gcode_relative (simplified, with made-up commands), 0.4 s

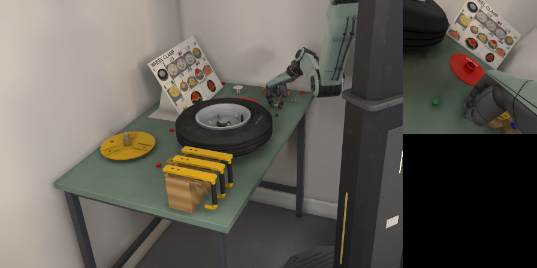R 642 -124 760, 0 0 -100, 84 55 0, 3, tips 19 41 148, 21 74 150, 8 53 77, -14 50 68. Base. Camera -956 907 1647, 82 -33 -47, -42 -91 -8

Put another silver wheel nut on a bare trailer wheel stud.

G91 G1 X-0.4 Y0.6 Z12.6 A0.0 B0.0 C0.0 S0.5
M100 (thumb) 1.0 0.3 -0.4
